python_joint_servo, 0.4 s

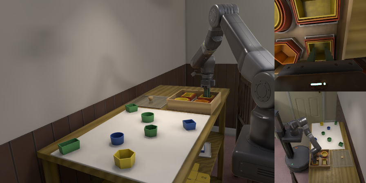R joints 49 60 62 0 58 -50, 424 -515 863, 0 0 -100, 2 -100 0, 29. Torso joints 481. Base. Camera 70 786 1243, 54 -81 -24, -84 -54 -6
arm.servo_j([0.853, 1.050, 1.081, 0.005, 1.012, -0.877])
arm.gripper.move(0.029)
torso.move(0.481)
base.move(0.000, 0.000, 0.000)

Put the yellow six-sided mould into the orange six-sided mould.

arm.servo_j([0.851, 1.018, 1.082, 0.005, 1.042, -0.875])
